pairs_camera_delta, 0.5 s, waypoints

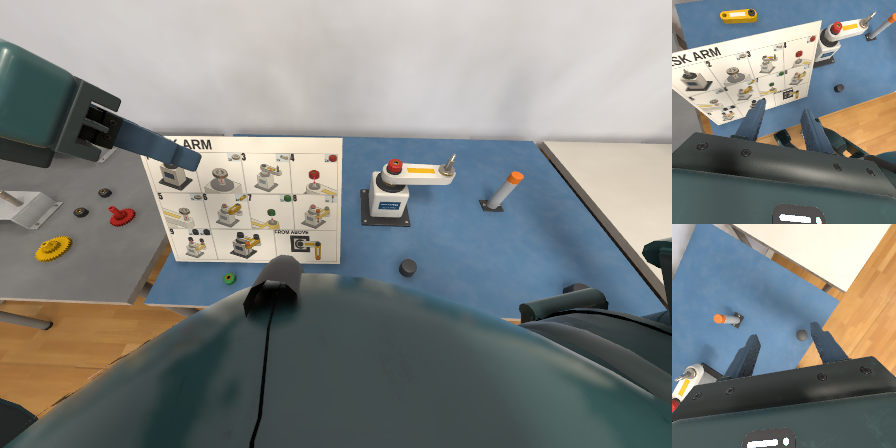R 561 -65 283, 31 30 90, 66 61 -44, 70. L -180 -80 239, 29 8 95, 86 42 -30, 50. Base. Head -12 54. Camera 528, 0 -58 -81

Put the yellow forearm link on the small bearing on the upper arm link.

R: position x=+1 y=+0 z=+1 rotation rx=+0.0 ry=+0.0 rz=+0.0 | L: position x=+1 y=+0 z=+0 rotation rx=+0.0 ry=-0.1 rz=+0.0 | base forward=-62 left=-12 turn_left=+7.8
